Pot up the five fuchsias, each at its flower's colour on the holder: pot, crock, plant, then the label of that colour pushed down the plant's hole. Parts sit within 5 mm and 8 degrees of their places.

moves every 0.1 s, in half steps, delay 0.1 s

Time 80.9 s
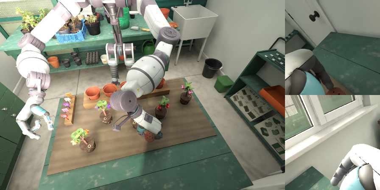C550 R384642313556564448431500427021t522529653i522587655m509554593e309612458 L506648313499600499404499527028t522475653i522410654m509444579e538587421

L443412544504536504500e549468513
L432422553504536504500e539472513
L424438561506536504500e529480510
L420446563506538504500e523484510
L413462568506538504500e516490507
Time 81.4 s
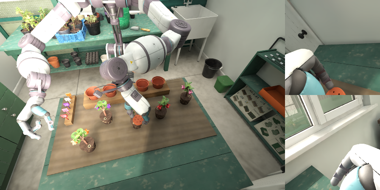C550 R384642313556564447431500427021t522529653i522587655m509554593e309612457 L490627327497600502417496556028t522475653i522410654m509444579e548580425

L413474570506536504500e510496505
L409480572506536504500e502498500
L407488572506536504500e496502498
L407496574506536504500e492506495
L407500574506538502500e486508495
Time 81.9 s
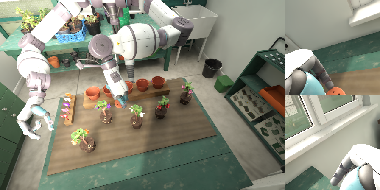C550 R384642313556565448431500427021t522529653i522587655m509554593e309613457 L467621345496600506440492580028t522475653i522410654m509444579e549580425

L405504574506538502500t499491499i501510499e482508493
L405506574506536504500e477510490
L407514574506536502500e475514490
L407518574506536502500e469516488
L409522574506536502500e467516488
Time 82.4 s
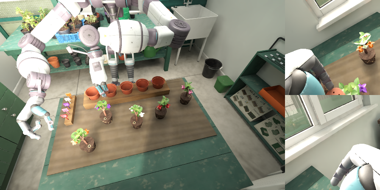C550 R384642313556565448431500427021t522529653i522587655m509554593e309612457 L443623365498599511470489595028t521476653i522410655m509444579e543582422

L411532572506536502500e465522490
L415542568506534500500e461528489
L421552563506530500500e461532491
L436574552504522502500e468540498
L453582537502514502500t501490498
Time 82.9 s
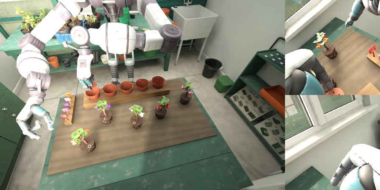C550 R384642313555565448431500427021t522529653i522587655m509554593e309613457 L421633383501599515499485599028t520476653i522410655m509444579e533590420

L477568520
L493548510
L500524502500500502500
hold
hold
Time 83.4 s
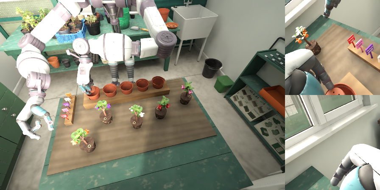C550 R384642313555565448431500427021t522529653i522587655m509554593e309612457 L416646387501599516503484599028t521476653i522410655m509444579e531596421

hold
L502504500500502500500
L504508500
L504512500
L500510500t502493499i501507499
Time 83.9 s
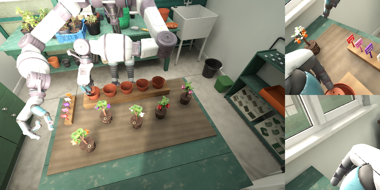C550 R384642313556565448431500427021t522529653i522587655m509554593e309613457 L417647387501599516504484599028t521476653i522410655m509444579e532596422

L498506500t500498500i500502500
Lt500501500i500499500
hold
Lt500501500i500499500
Li500499500
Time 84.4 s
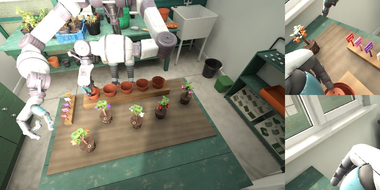C550 R384642313556565448431500427021t522529653i522587655m509554593e309612457 L417649387501599516504484599030t521477653i522408655m509444579e531597422

Lt500503500i500497500m500501504
Li500496500m500501508
Lm500502509
Lm500500508
Lm500500506
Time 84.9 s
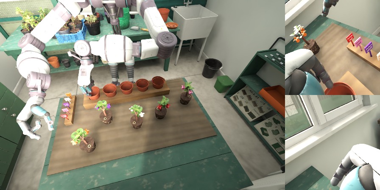C550 R384642313556565448431500427021t522529653i522587655m509554593e309613457 L417649387501599516504484599034t521480653i522405655m509446587e531597422

hold
hold
L506486498m500500501
R502500502 L516470495500500502500
R511496511 L549458485500502506500e555474514
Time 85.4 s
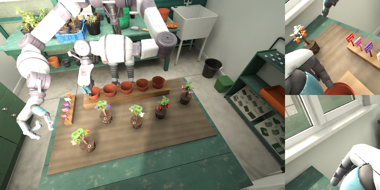C550 R384642313556565448431500427021t522529653i522587655m509554593e309613457 L418647387501599515504484599034t521480653i522404655m509446592e533596422

R524494524500502500500 L584456476499504508500t501498500i500502500e590470530
R549490545500506500500 L610456468499506514500t500495500i500505500e621476552
R572484567500510500500 L623462466500508522500i500505500e633484571
R585482582500514500500 L627468465500510526500t500495500i500506500e637488584
R590480586500516500500 L627466463500510526500t500496500e628486591
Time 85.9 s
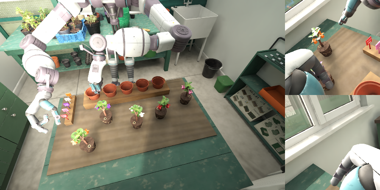C550 R395640324553564445428500431021t522529653i522587655m509554593e311617459 L441636379490598515511486598028t521476653i522409655m509446593e563590436

R592480589500518500500 L625466463500510526500t500496500i500503500e614484594
R592480589500518500500 L623466462500510526500t500499500i500503500e602482595
R594482589502518502500 L625470463500512526500t500496499i501506499m500500498e586482590
R594480589502518502500 L625468461502512526500t500499500i500501500m500499500e572482583
R594484589502520500500 L625468461502510526500i500499500e559484574
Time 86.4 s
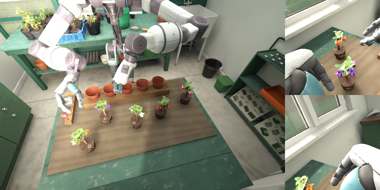C550 R415635345544564437418500442021t522529653i522587655m509554593e320625456 L469628371471594517523490597022t521472653i522414655m509446592e584586455

R590500586502520500500 L623470462504510526500e546490561
R577536571500518500500 L623470462504512526500m500500501e535496549
R558572554500518500500 L623468460504512526500e522500536
R534596530500516500500 L621468460504512526500e511504521
R513598511500512502500 L619468460506512526500e502506506
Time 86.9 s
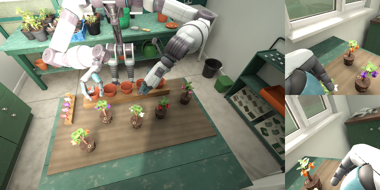C550 R436642365532564430409500458021t522529653i522587655m509554593e342639453 L504618360450584524536494593022t521472653i522413655m509445593e595584471

R502584502 L619472462508512525500
R500554500 L617476462508514525500
R500522500 L613490464506514522500
R500508500 L601522467507512521500
L568568479507510515500e465528459
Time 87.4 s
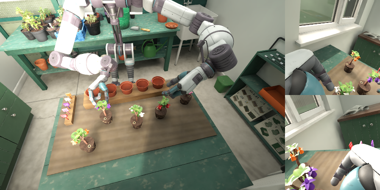C550 R437657366529564429408499461021t522529653i522587655m509554593e343643457 L535611351436569534547499588022t521472653i522413655m509446593e590588464

L535606488505508510500e466538470
L508628499e471548482
L498632502e473550490
L498624504e472546492
L498614504e473542490
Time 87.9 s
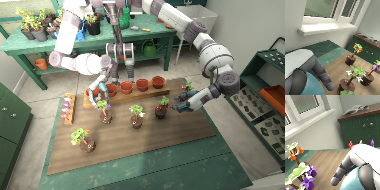C550 R437657365529564429408499461021t522529653i522587655m509554593e343643457 L541639348433564539551500586022t521472653i522413655m509446593e582600459

L498586502e479532491
L498554500
L500522500
L500508500
hold
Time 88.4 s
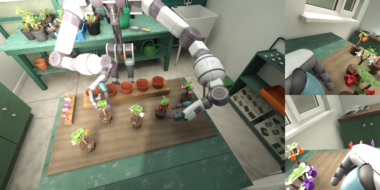C550 R437657365529564429408500461021t522529653i522587655m509554593e343643457 L541655348433564539550500586022t521472653i522413655m509446593e579605458

hold
R505504490
R509506479500502498500
R516510465e523496484
R521514455t500501500i500499500e528494478
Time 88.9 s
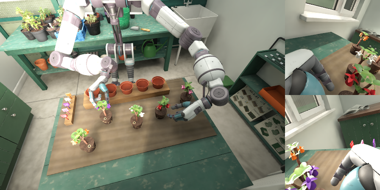C550 R438658363529564429408500462021t522529653i522587655m509554593e346643455 L541656348434564539550500586022t521472653i522413655m509446593e579605458

R522514449t499504500i500495500e530494478
R519516455e529498482
R514508465t500504500i501495500 L500498500
R509506479t500503500i500496500
R505502490t500503500i500497500
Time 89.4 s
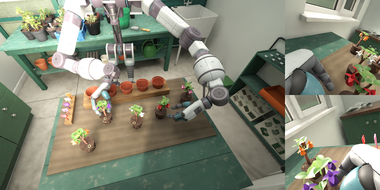C550 R443661352529564429407500462015t521533653i523583655m509554593e352642451 L541656348434564539550500586022t521472653i522413655m509446593e579605458

Rt500501500
R500500500t501505499i501494499m500500497
Rt500501500i500499500m500500499
Rt500501500i500498500
Rm500500502
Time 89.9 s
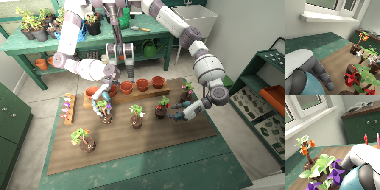C550 R444661351529564429407500462009t522537653i523578655m509554592e353642451 L541656348434564539550500586022t521472653i522413655m509446593e579605458

Rt500503500i501496500
hold
Rt500504500i501496500
Ri500496500
Rt500503500i500496500
Rt500503500i500496500
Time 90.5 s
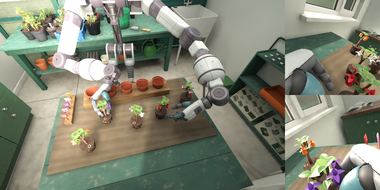C550 R444661351529564429407500462003t522541653i524572655m509554593e353642451 L541656348434564539550500586022t521472653i522413655m509446593e579605458

Ri500496500
Rt500499500i500499500
Rt500502499i501497498m500500499
Rt500506498i501494497m500499496
Rt500509497i501492497
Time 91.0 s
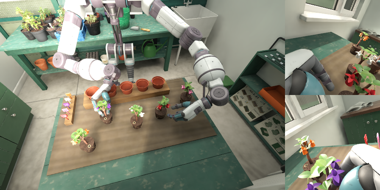C550 R444661351529564429407500462000t522542653i525570654m509554593e353642451 L541656348434564539550500586022t521472653i522413655m509446593e579605458

Rt501508498i501493498m500500496
Rm500500496
Rm500500496
Rm500500496
R500498500m500500496
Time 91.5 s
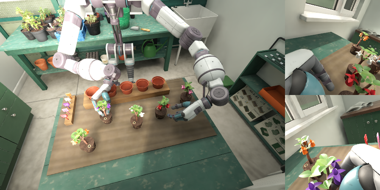C550 R444661351529564429407500462000t522543652i525569654m509554586e353642451 L541656348434564539550500586022t521472653i522413655m509446593e579605458

R500488500
R504474502500498500500m500500496
R517458513500490500500e493486489
R532448526502478500500e483480489
R544448535500462500500m500501498e460474493
